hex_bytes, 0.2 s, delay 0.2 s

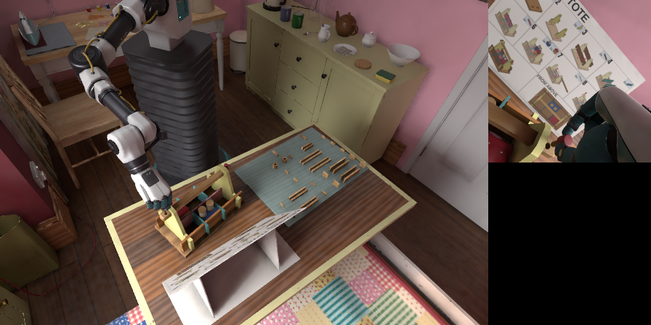R -221 747 500, -3 100 -5, 73 -2 -69, 4, tips 16 33 124, 16 58 125, 7 45 63, -10 43 56, -22 42 51. Base. Camera 966, 2 74 67, 100 -3 0

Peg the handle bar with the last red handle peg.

81F7ED8427E67E5800FFF800800800800800800800800800800800800800800800800800800
